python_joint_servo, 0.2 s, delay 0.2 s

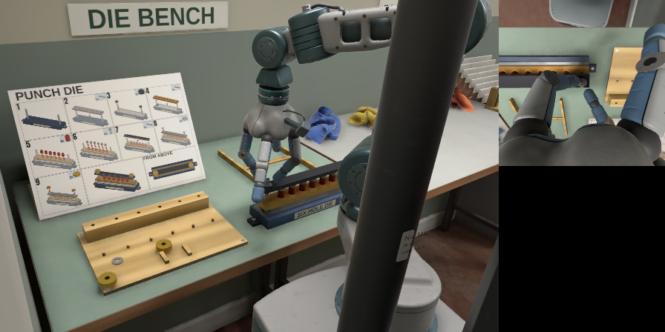R joints 25 -59 -21 133 0 68 -20, 391 53 114, 0 0 -100, 58 81 0, 19, tips 0 -19 157, 120 0 141, 0 18 157, -118 0 143. Torso joints 498. Base. Camera -296 411 514, 81 -37 -44, -40 -92 4
arm.servo_j([0.435, -1.033, -0.370, 2.318, 0.004, 1.193, -0.355])
arm.gripper.move(0.019)
arm.move_thumb(0.000, -0.019, 0.157)
arm.move_index(0.120, 0.000, 0.141)
arm.move_middle(0.000, 0.018, 0.157)
arm.move_ring(-0.118, 0.000, 0.143)
torso.move(0.498)
base.move(0.000, 0.000, 0.000)

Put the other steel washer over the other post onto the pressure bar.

arm.servo_j([0.435, -1.033, -0.374, 2.309, 0.004, 1.206, -0.355])
arm.gripper.move(0.020)
arm.move_thumb(0.000, -0.020, 0.157)
arm.move_index(0.123, 0.000, 0.139)
arm.move_middle(0.000, 0.019, 0.158)
arm.move_ring(-0.124, 0.000, 0.139)
